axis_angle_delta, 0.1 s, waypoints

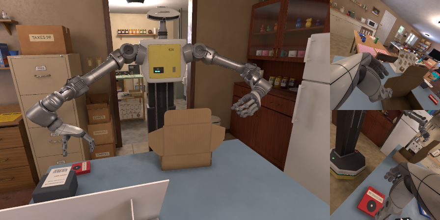R 561 -490 99, 0 1 -100, -19 98 1, 95, tips 10 -4 134, 25 107 135, 6 107 135, -11 106 131. L 605 254 259, -5 -89 -46, -100 7 -3, 35, tips 14 -25 134, 25 -77 135, 6 -76 135, -11 -77 131. Base. Camera 1403 -227 542, -94 16 -31, 18 98 -2

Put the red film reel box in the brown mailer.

right position: 0.1 -0.2 -1.5; rotation: -0.99 -0.15 0.00 0.8; gripper: 9.5; thumb: 0.0 0.0 0.0; index: 0.1 0.0 0.0; middle: 0.0 0.1 0.0; ring: 0.0 0.0 0.0
left position: 0.0 0.3 0.2; rotation: -0.58 0.66 0.47 2.3; gripper: 3.4; thumb: 0.0 0.0 0.0; index: 0.0 0.0 0.1; middle: 0.0 0.0 0.0; ring: 0.0 0.1 0.0
base: 0.0 0.0 0.0
